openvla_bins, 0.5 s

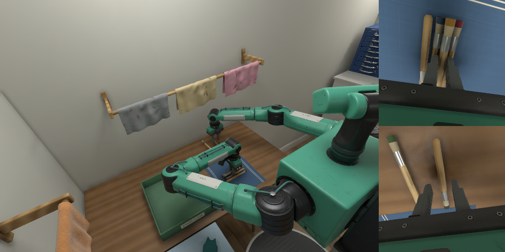R 187 96 1348, 13 79 59, 87 -38 32, 33. L 258 269 1129, 13 78 61, -46 -49 74, 14. Base. Camera 1730, -13 -79 -60

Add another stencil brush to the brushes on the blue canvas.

126 129 131 128 131 130 77 128 129 128 128 128 128 21 128 128 128
